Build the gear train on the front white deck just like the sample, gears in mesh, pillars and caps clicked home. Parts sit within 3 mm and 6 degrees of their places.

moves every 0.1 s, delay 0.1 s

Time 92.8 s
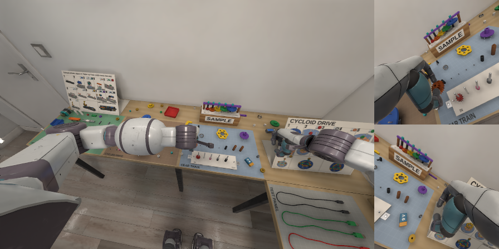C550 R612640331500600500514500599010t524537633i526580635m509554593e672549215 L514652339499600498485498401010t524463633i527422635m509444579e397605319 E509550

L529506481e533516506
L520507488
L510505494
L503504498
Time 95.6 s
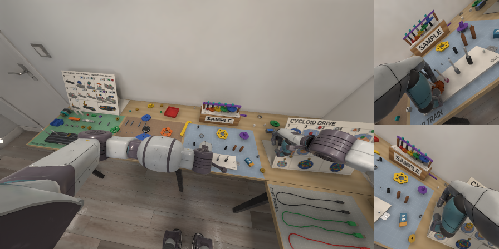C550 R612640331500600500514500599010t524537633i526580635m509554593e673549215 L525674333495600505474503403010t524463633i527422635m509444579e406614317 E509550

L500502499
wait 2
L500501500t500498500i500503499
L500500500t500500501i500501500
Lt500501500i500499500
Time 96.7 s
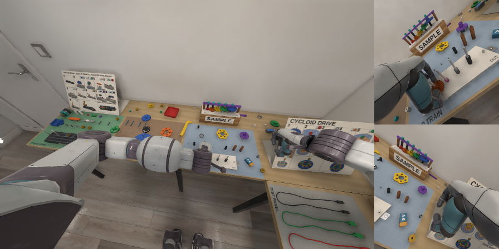C550 R612640331500600500514500599010t524537633i526580635m509554593e673549215 L525673333495600505474503403015t524467633i526419635m509444579e405614317 E509550

L500484500t500503500i499496500m500500507
L499475501t500500499m500500507e501490508
L497464504500499500500t500499500m500500507e500485511
L494460507500498500500m500501506e498483511
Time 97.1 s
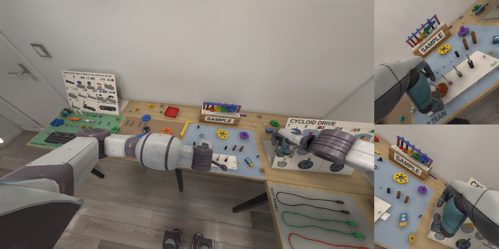C550 R612640331500600500514500599010t524537633i526580635m509554593e672549215 L525664333496600505475504403020t524470633i525414635m509444588e405610320 E509550

L487465515499495500500e492484508
L479473525499492500500m500501502e486484505
L471485535499490500500e479486500
L466492542500488500500e476486496
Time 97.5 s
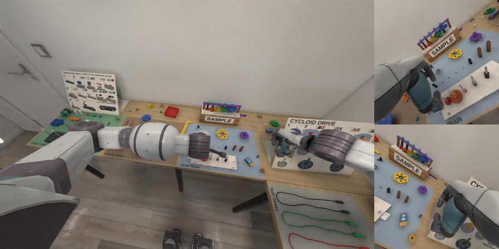C550 R612640331500600500514500599010t524537633i526580635m509554593e672549215 L517652342496600504484503401019t524470633i525414635m509446592e399604322 E509550

L462498545500486500500e475487494
L461499546500486500500e476487494
L461501546500486500500e478489494
L461500546500486499500e481489494
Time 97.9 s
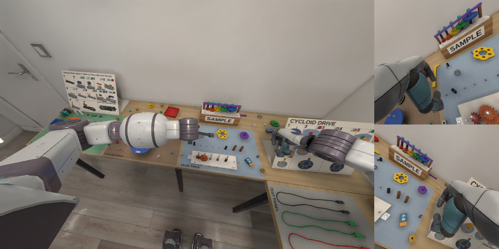C550 R612640331500600500514500599010t524537633i526580635m509554593e673549215 L501652361495600502504502400019t524469633i525414635m509446593e389599319 E509550

L461499546500486499500e483489495
L460500546500486500500e486490496
L461500546500486500500e489492497
L462499547501486499500e491492498
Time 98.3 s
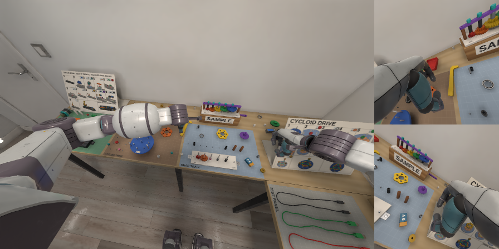C550 R612640331500600500514500599010t524537633i526580635m509554593e673549215 L485652380496600500524501403019t524469633i525414635m509446593e383594317 E509550

L462500546501486499500e493492499
L461500546501485500500e496493501
L461499546501486500500e498494502
L461500546501486500500e500495503
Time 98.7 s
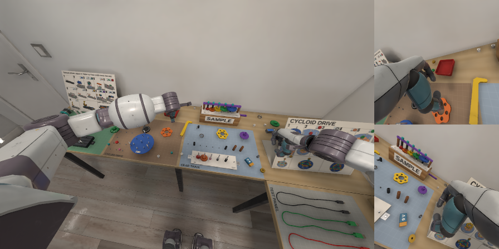C550 R612640331500600500514500599010t524537633i526580635m509554593e673549215 L469652399497600500543501410019t524469633i525414635m509446593e381592318 E509550

L461500546501486500500e502495504
L461500546501486499500e505495506
L461500546501486499500e507496508
L461500546501486500500e510496510
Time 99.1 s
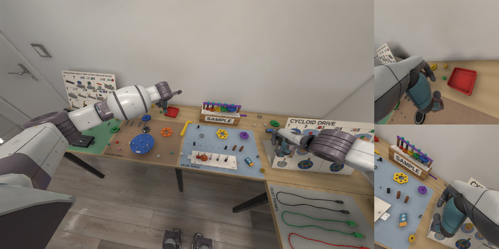C550 R612640331500600500514500599010t524537633i526580635m509554593e673549215 L453652418499600499560500420019t524469633i525414635m509446593e383589320 E509550

L462499546501486500500e514496512
L463500546501486500500e517496513
L462500545501486500500e519495514
L463502544501486500500e522496516
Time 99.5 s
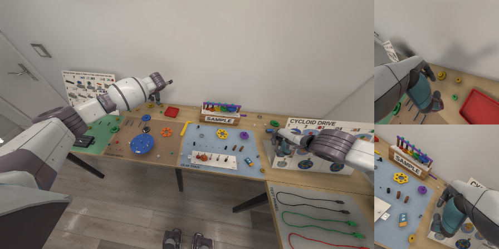C550 R612640331500600500514500599010t524537633i526580635m509554593e673549215 L437652436500600498575499434019t524469633i525414635m509446593e390588326 E509550

L466505541502488500500e524496515
L472512535502490501500e526499514
L480520525502492501500e524503511
L487527516501495501500e521507507
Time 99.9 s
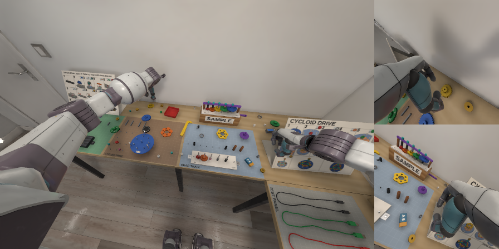C550 R612640331500600500514500599010t524537633i526580635m509554593e673549215 L425656451501600499584499446019t524469633i525414635m509446593e400587332 E509550

L494529508501498501500
L499524503
L501517500
L501509500
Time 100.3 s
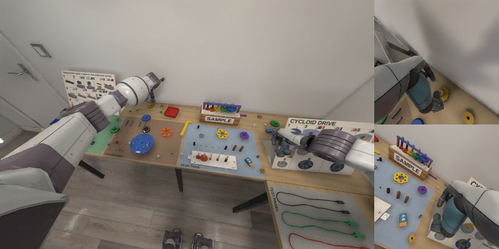C550 R612640331500600500514500599010t524537633i526580635m509554593e673549215 L423666453500600499585499448019t524469633i525414635m509446593e405590332 E509550

L501503500
hold
hold
hold
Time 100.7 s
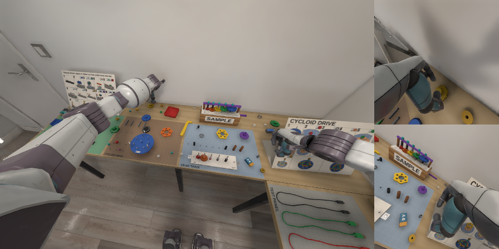C550 R612640331500600500514500599010t524537633i526580635m509554593e672549215 L424667453500600500585500448019t524469633i525414635m509446593e405591332 E509550

L499501500500501500500
L499504499500502500500
L498510497500505500500
L499515495501507500500
L498518496501507500500
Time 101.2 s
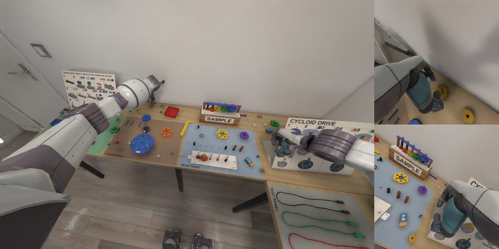C550 R612640331500600500514500599010t524537633i526580635m509554593e672549215 L423670452500600500583500444019t524469633i525414635m509446593e403592330 E509550

L499517498
L499514499500502500500
L500510499
L500505500
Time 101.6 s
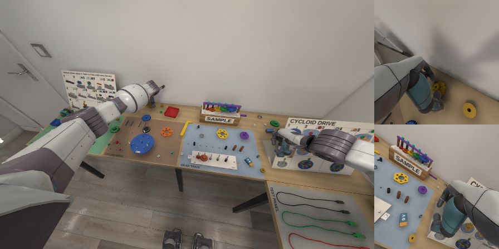C550 R612640331500600500514500599010t524537633i526580635m509554593e673549215 L423676451500600500579500439019t524469633i525415635m509446593e403595329 E509550

L500503500
hold
Li500499501
hold
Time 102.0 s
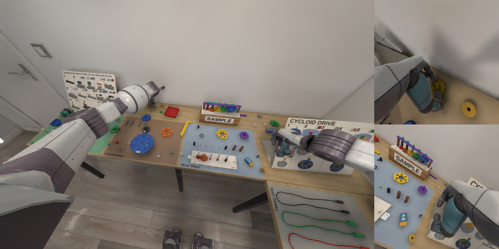C550 R612640331500600500514500599010t524537633i526580635m509554593e672549215 L423676451499600501579501439018t524469633i526415634m509446593e403595329 E509550

hold
L500501500t500497500i500502501
L500500500t500495500i500504501
L500499500
Lt500501500i500504501
Lt500500499i500502499
Lt500498499i500502499m500500497
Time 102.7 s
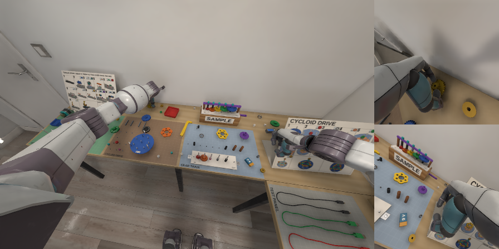C550 R612640331500600500514500599010t524537633i526580635m509554593e672549215 L423676451499600501579501439014t524467633i526419635m509446593e403595329 E509550

Lt501495498i501503498m500501496
Lt501495499i501504499m500500496
Lt501495499i501504499m500500496
Lt500498500i500502500m500500496
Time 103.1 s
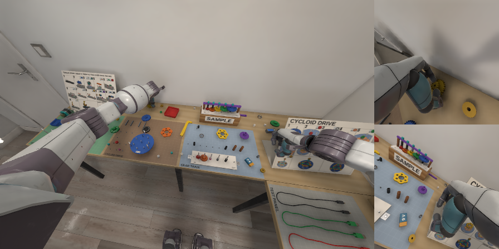C550 R612640331500600500514500599010t524537633i526580635m509554593e673549215 L423676451500600500579501439010t524464632i527421634m509446588e403595329 E509550

Lm500500496
L500501500m500500496
Lt500497499i500503499
Lm500499498
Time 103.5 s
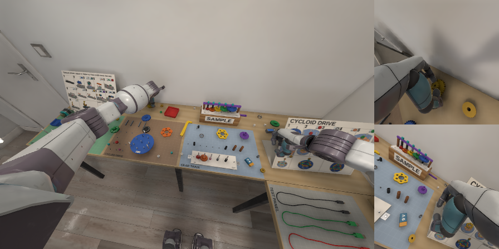C550 R612640331500600500514500599010t524537633i526580635m509554593e673549215 L423676451500600500579501439010t524464633i526421635m509446583e403595329 E509550

hold
hold
L500495500
L500488500e494492501
L500473500t500498500m500500501
